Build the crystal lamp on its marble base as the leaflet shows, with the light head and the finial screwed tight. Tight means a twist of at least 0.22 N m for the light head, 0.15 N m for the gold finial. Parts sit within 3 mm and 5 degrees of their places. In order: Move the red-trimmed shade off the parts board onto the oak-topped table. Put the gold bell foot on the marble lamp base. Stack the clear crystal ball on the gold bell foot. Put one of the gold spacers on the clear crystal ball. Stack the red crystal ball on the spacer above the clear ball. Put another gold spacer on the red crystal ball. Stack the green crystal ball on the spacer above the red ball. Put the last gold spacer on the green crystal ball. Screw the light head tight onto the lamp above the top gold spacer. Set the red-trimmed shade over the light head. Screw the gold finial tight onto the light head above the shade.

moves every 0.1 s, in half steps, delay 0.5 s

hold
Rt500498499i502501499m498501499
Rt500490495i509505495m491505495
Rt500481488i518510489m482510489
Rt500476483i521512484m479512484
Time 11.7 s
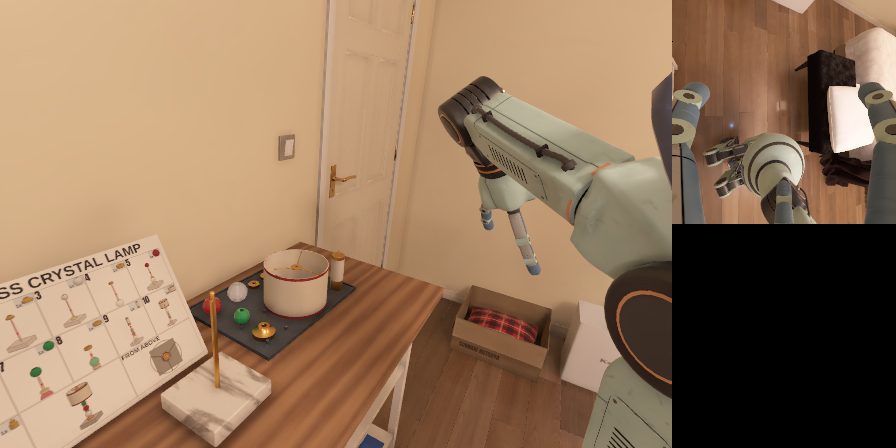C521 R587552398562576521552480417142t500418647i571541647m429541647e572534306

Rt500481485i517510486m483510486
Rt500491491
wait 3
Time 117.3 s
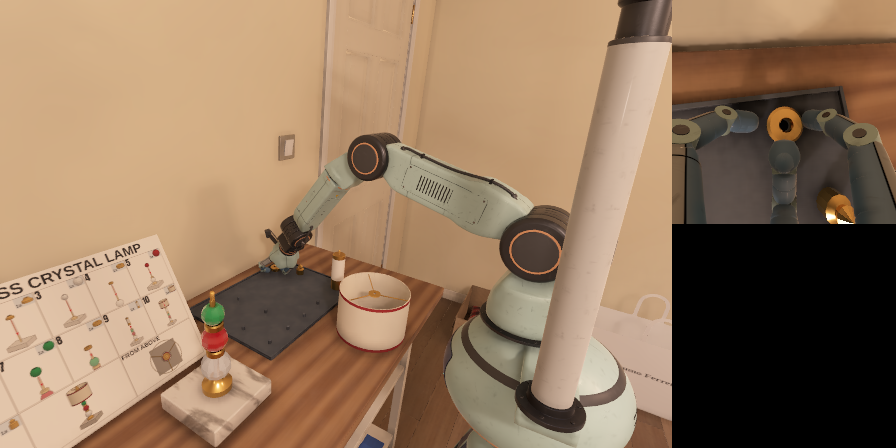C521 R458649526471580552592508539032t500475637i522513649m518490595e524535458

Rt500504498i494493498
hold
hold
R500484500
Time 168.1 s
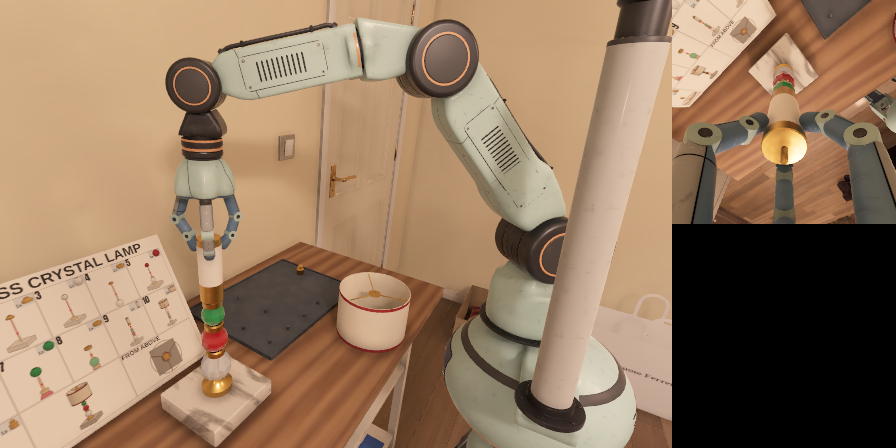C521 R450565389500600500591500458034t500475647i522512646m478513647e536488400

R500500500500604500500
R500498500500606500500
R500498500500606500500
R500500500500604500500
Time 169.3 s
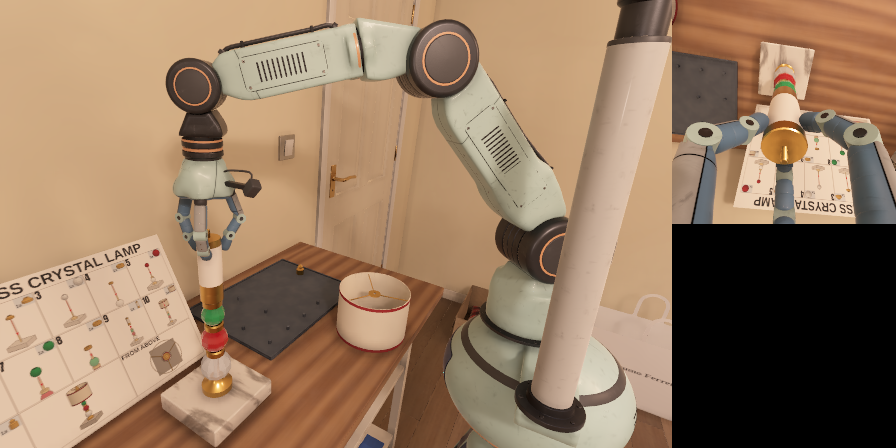C521 R450565389501600500406501467034t500475647i522512646m478513647e536488400

R499498502500608500500
R500498500500606500500
R500500500500606500500t500513495i484493493m514489493
R500500500500606500500t500511496i486495495m511490495
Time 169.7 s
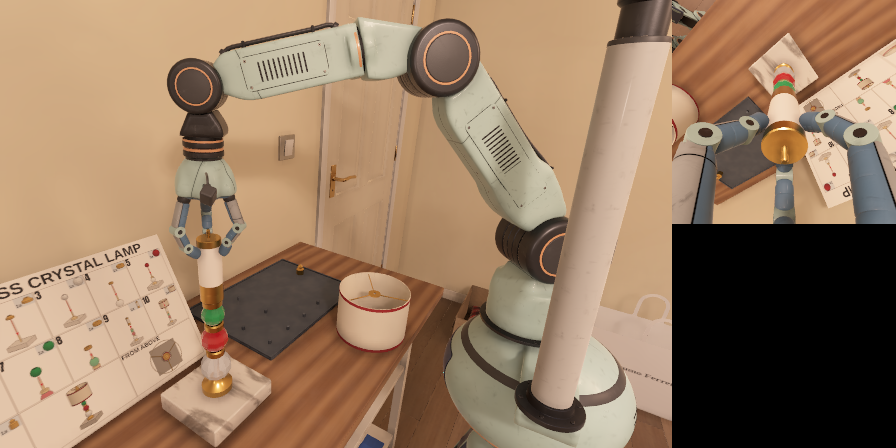C521 R450565389500600500406500535034t500475647i522512646m478513647e536488400

R500498500500604500500i486496495
R500500500500606500500i485496494m512488494
R502500501500584500500t500513495i483495493m513486493
R502500501500540500500t500514494i480496492m514484491
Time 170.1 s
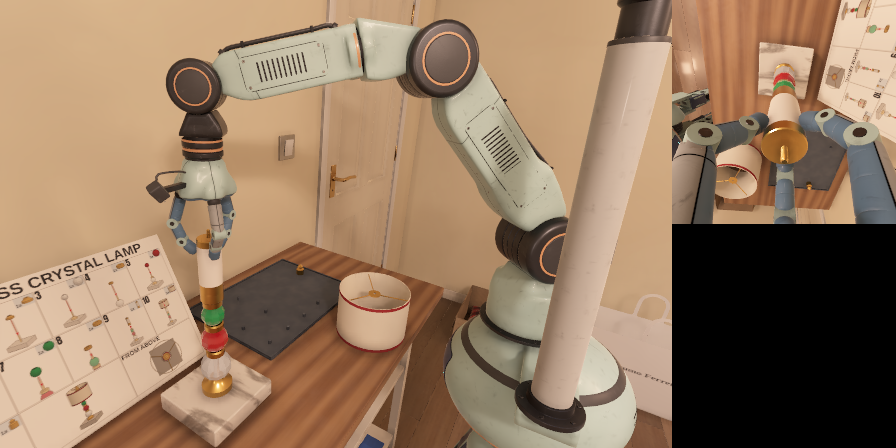C521 R450565389500600500470500595034t500475647i523511646m479514647e536488400

Rt500515494i478497491m514483491
hold
Ri478498491m514482491
R500498500500512500500
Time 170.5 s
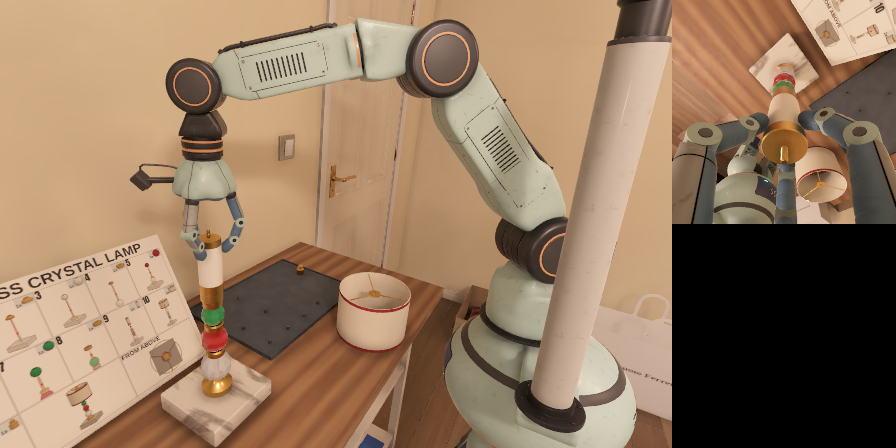C521 R450565389500600500534500594034t500475647i524509646m480515647e536488400

R500498500500530500500
R502500501500542500500i477499491m513481491
R502500501500546500500
R502500501500548500500
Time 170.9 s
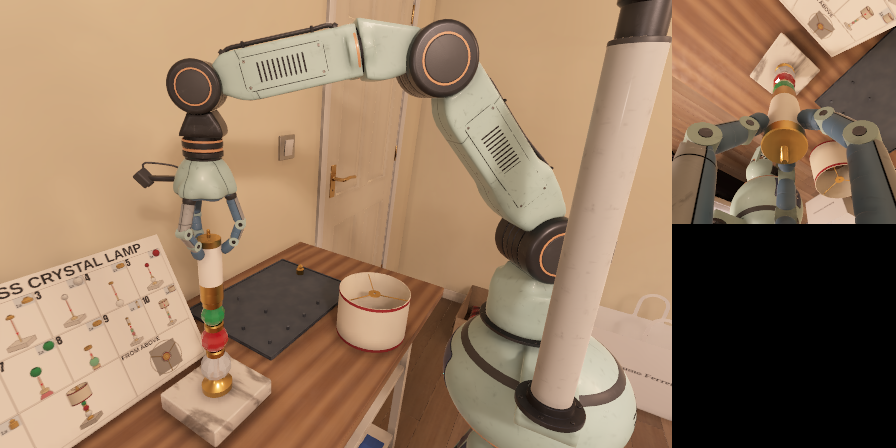C521 R450565389500600500535500594034t500476647i523509646m480515647e536488400

R502500501500548500500
R500498500500538500500i476501491m512480491
hold
R502500501500508500500m512479490
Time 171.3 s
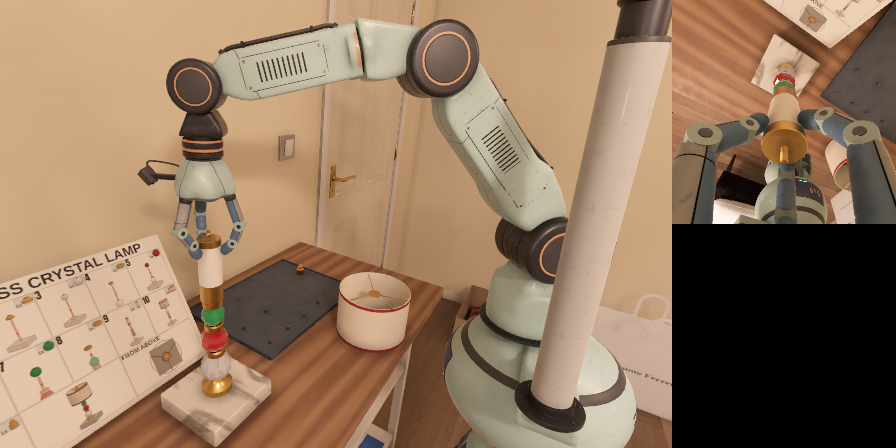C521 R450565389500600499562500579034t500476647i523509646m480515647e536488400

hold
hold
Rt500508497i490497496m508492496
Rt500501500i501498500m500501500
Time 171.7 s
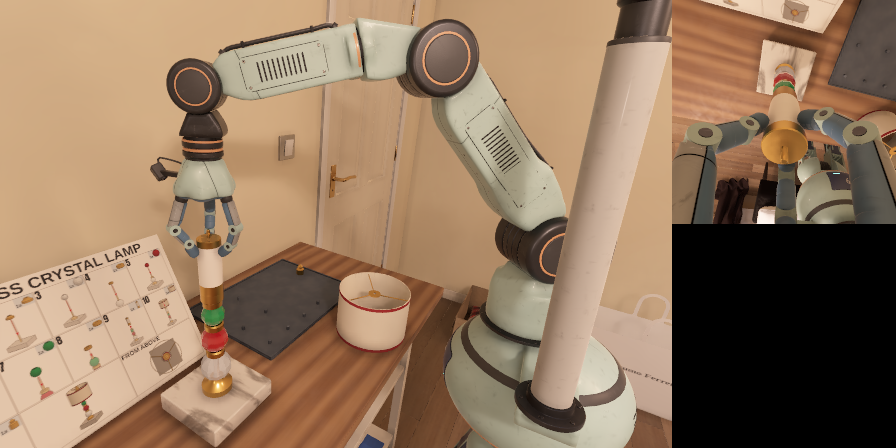C521 R450565389500600499576500565034t500476647i523510646m480515647e536488400

Rt500498500i503499500m498502500
Rt500496500i504501500m496502500
Rt500491499i509504500m490504500
Rt500479499i520510500m481509500
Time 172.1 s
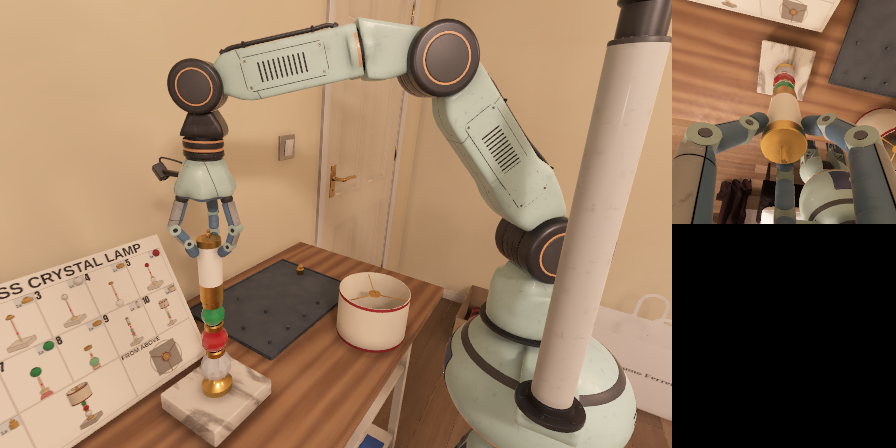C521 R450565389500600499577500564034t500475647i520516646m479514646e536488400

Rt500471499i527514500m476512500
Rt500467501i529515500m468517500
Rt500465499i533519498m470517500
Rt500464492i534520490m468518492
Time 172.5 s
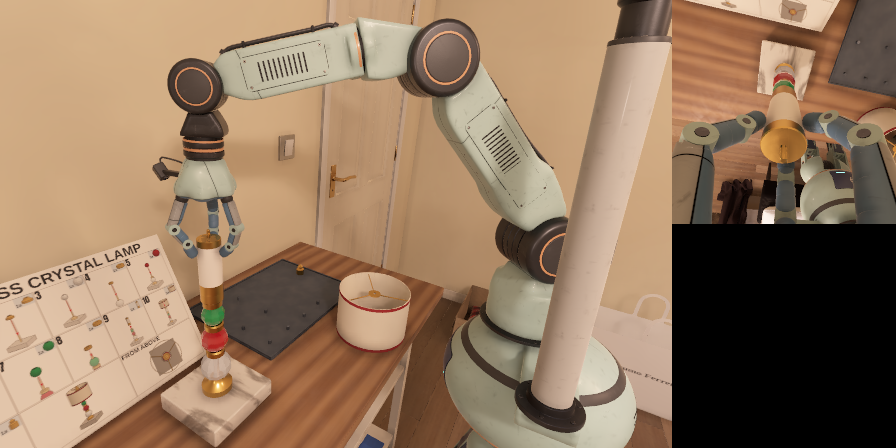C521 R450565389500600499577500563049t500467647i527517647m473518647e536488400

Rt500466484i536521482m466519483
Rt500474483i526514483m473515483
Rt500484488i515508489m482510487
hold
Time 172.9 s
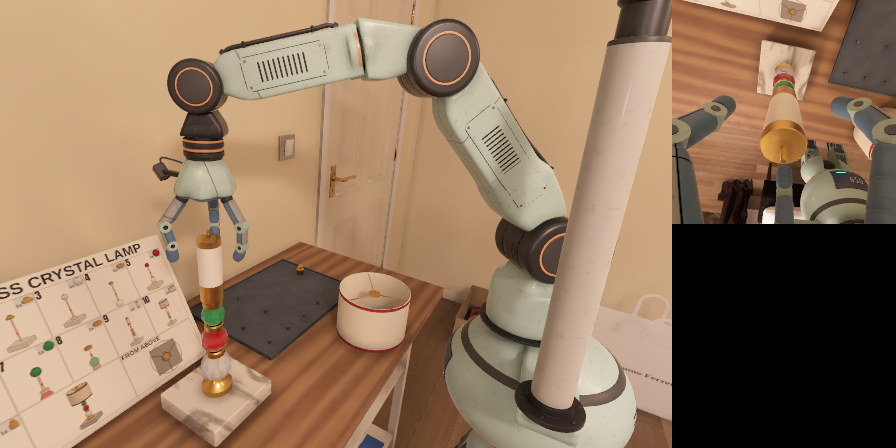C521 R450565389500600499578500563133t500425647i565537647m437537648e536488400

Rt500493494
Rt500498497
hold
R500486500
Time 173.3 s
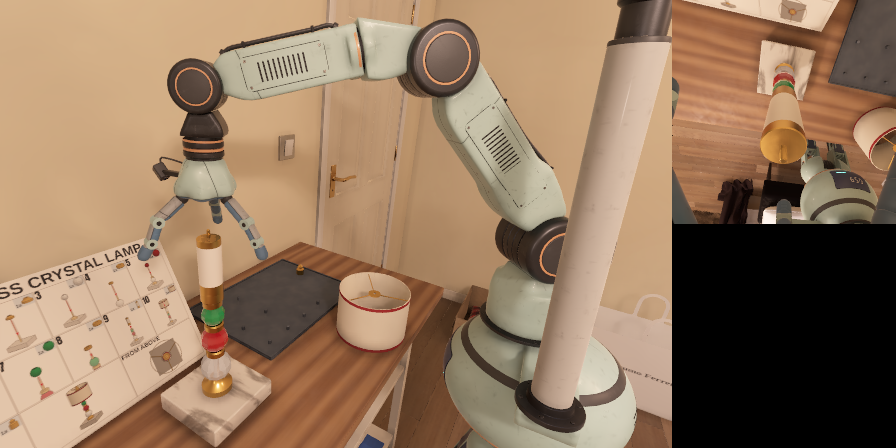C521 R450565389500600499578500563142t500398634i594554630m408553631e536488400

R500464500
R509448509501498503500
R526440524499498506500
R547456544
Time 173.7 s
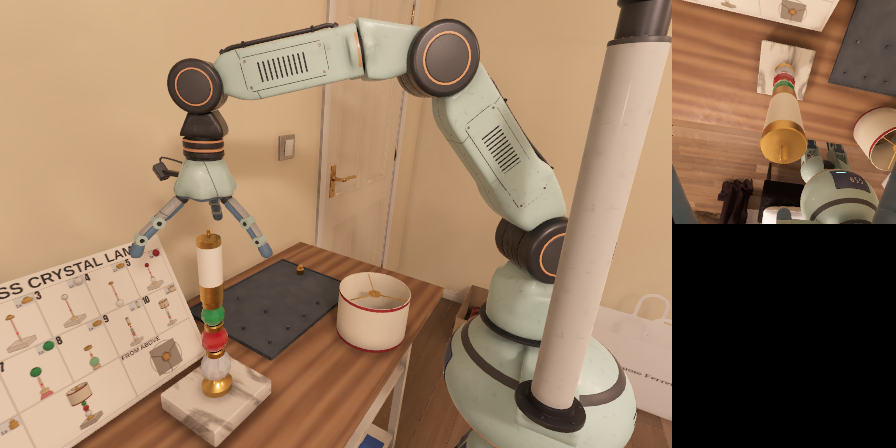C521 R450565389500600499578500563142t500391627i595555629m406554629e536488400

R565492562500500500500
R571524569500500496500
R569536568500498496500
R569540568
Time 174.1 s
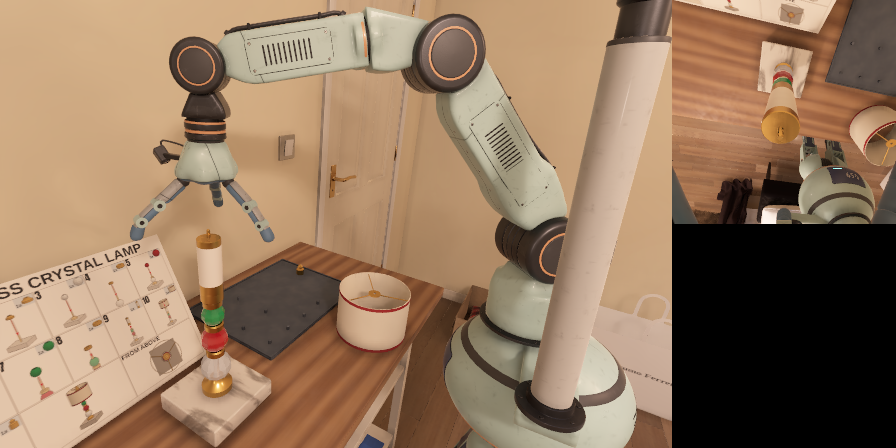C521 R454554392497600499577503564142t500391627i595555629m406554629e541484401

R570542566499500497500
R571544567
R570544566500500500500
R568544565
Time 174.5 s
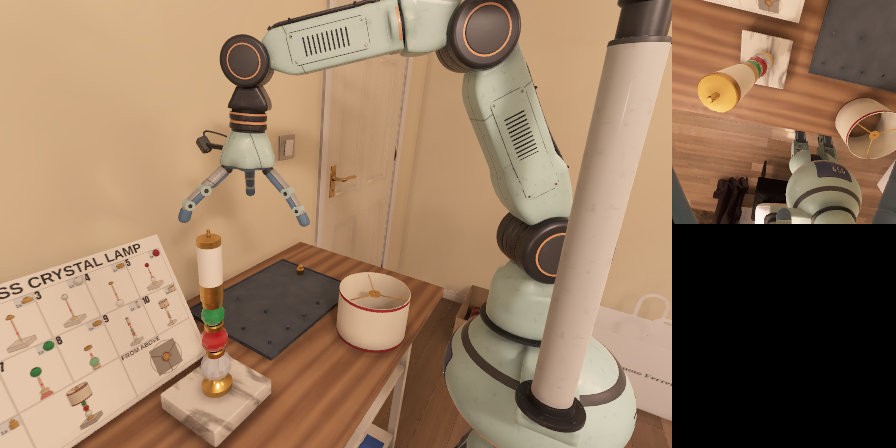C521 R469559407499600499576502565142t500391627i595555629m406554629e554476407

R570546566502502501500
R568544565503504504500
R570546566503504504500
R570544566503506504500
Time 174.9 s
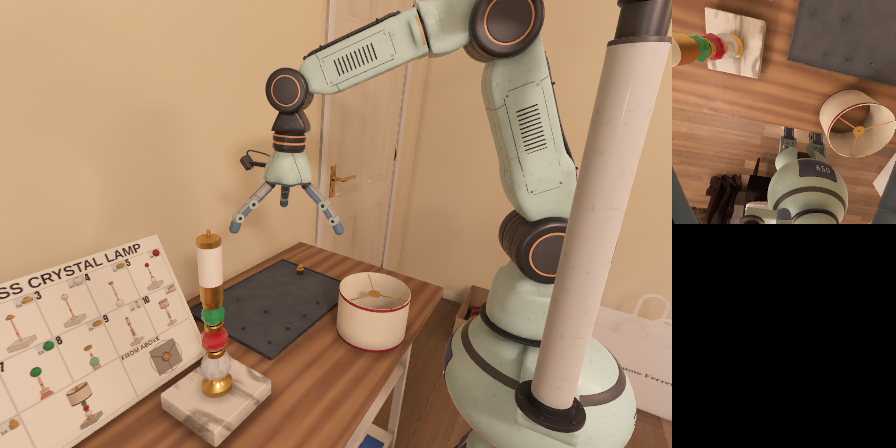C521 R484569422499600498577503564142t500391627i595555629m406554629e563471411

R570546566504506502500
R570544566504508502500
R569546564505510503500
R570548566506510501500
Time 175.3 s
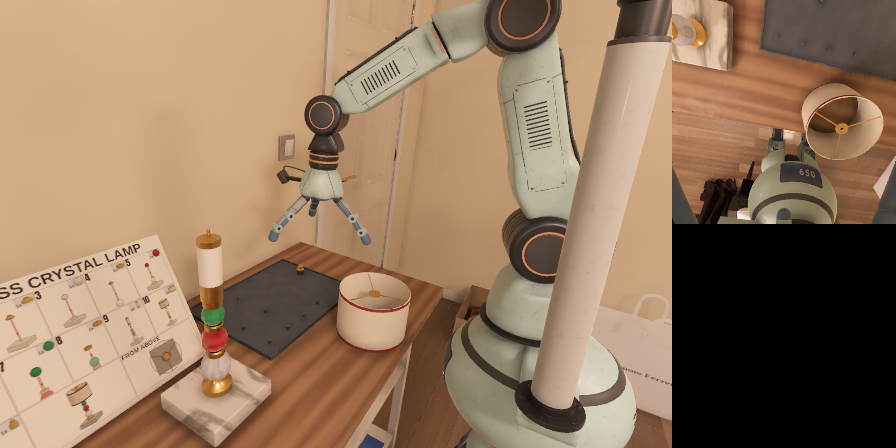C521 R500579437496600498578504562142t500391627i595555629m406554629e571469414

R566546565505510498500
R566550565504512497500
R564552564502512496500
R562560560500512496500
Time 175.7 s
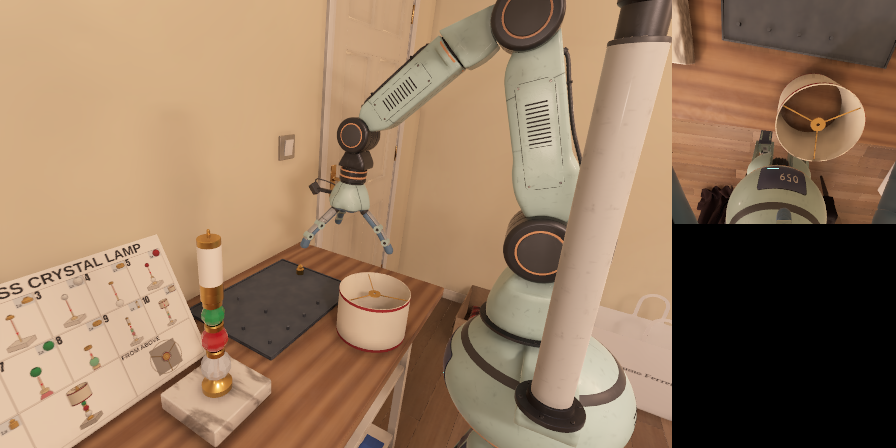C521 R513588450494600500581505558142t500391627i595555629m406554629e575469416

R555566555501512494500
R541562543499508493500
R520548523498502495500
R509534509497500496500
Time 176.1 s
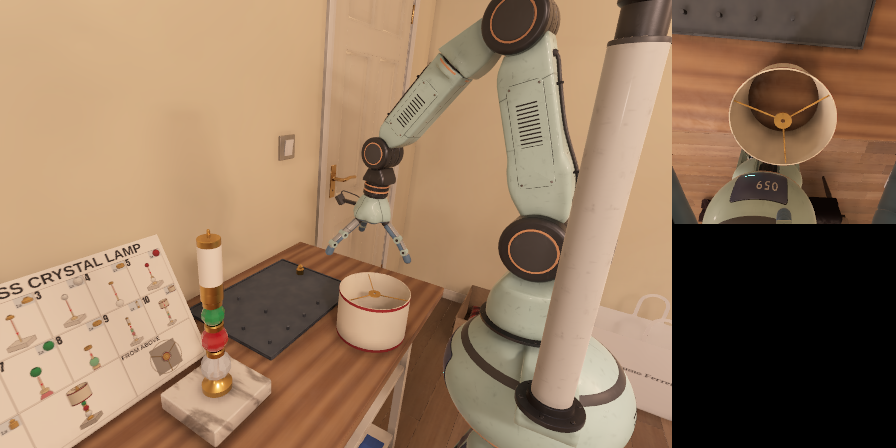C521 R527598464495600502586503551142t500391627i595555629m406554629e573470423

R504524504499500497500
R501514503
hold
hold
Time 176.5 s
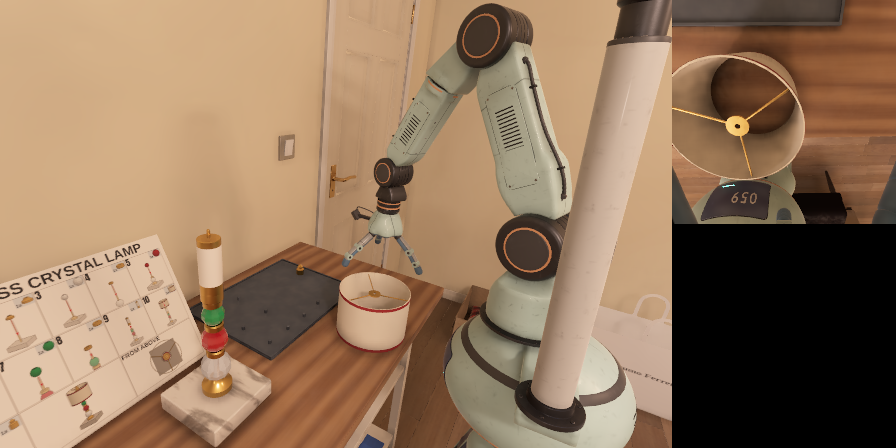C521 R536611473499600501589501546142t500391627i595555629m406554629e568475435

hold
R496494485500496500500
R490490466502490501500
R483486445502482501500
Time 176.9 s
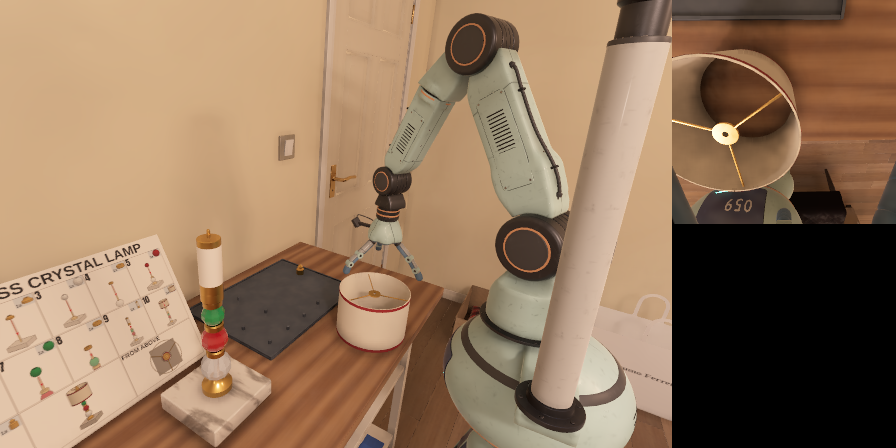C521 R537615474500600500589500546142t500391627i595555629m406554629e566477438

R478486428501476503500
R479496436499476502500
R484508452498482499500
R491514473496490498500
R496514489496496498500
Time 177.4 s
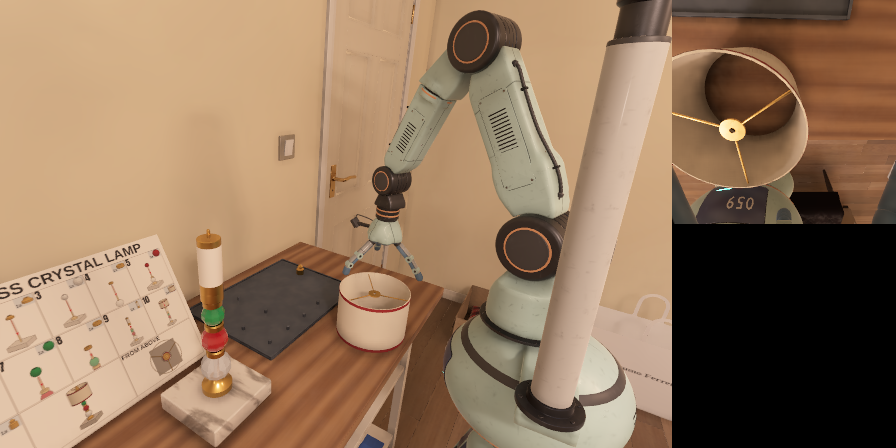C521 R535613467499600501585500553142t500391627i595555629m406554629e566475433

R499510497
hold
hold
hold
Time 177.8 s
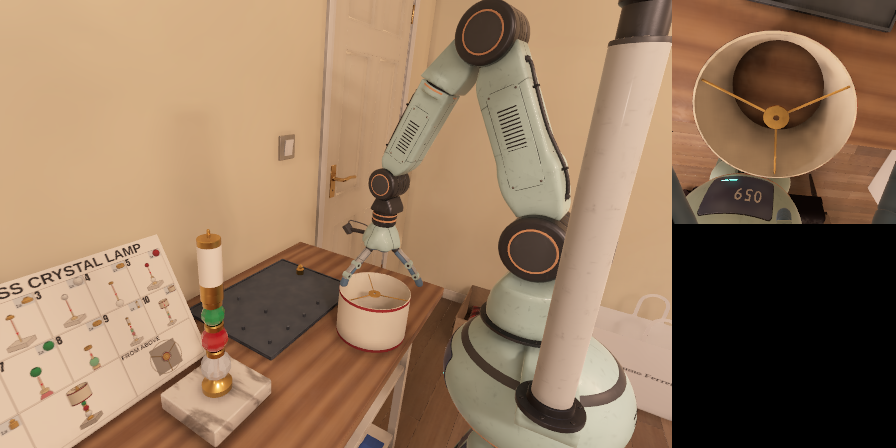C521 R532613456499600501577500563142t500391627i595555629m406554629e565474428

R502522501
R503542499
R500544500
R500534500
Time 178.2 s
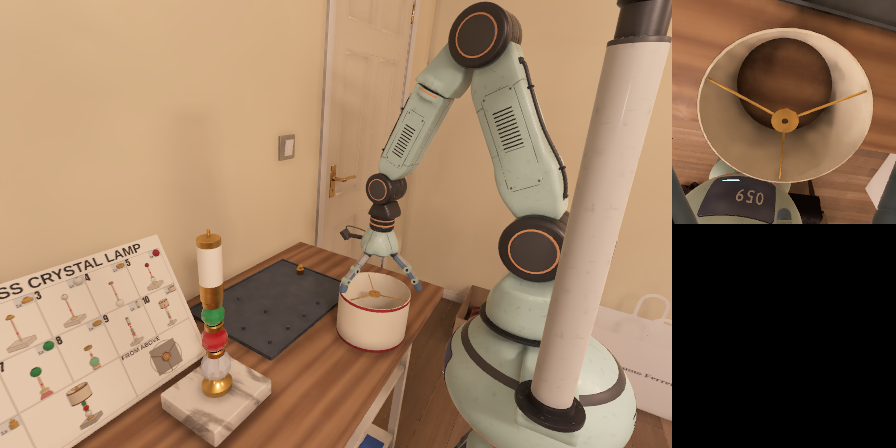C521 R531615455500600500577500564142t500391627i595555629m406554629e564475429

R500520500
hold
R500500500
hold
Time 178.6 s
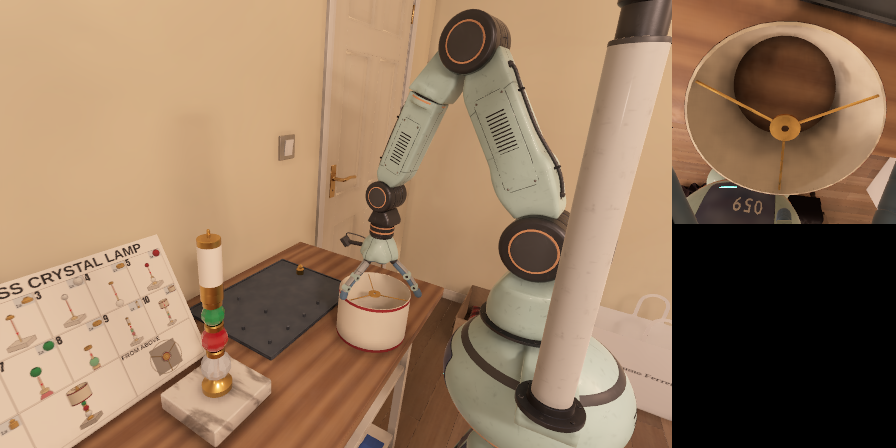C521 R532622455500600500577500564142t500391627i595555629m406554629e559479433

Rt500505504i495497503m505497503
hold
Rt500505504i496498503m505497503
Rt500505504i495497503m505497503
Rt500504504i495497503m499500500
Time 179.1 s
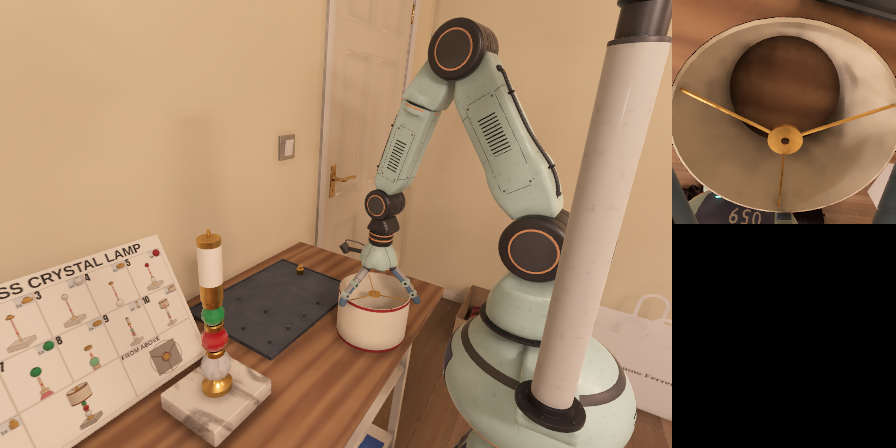C521 R532624455500600500577500564142t500391627i595555629m406554629e557480435

Rt500504504i500501500
Rt500504503i502501499m499501499
Rt500501500i499500501
Rt500504502i493496505m505498504
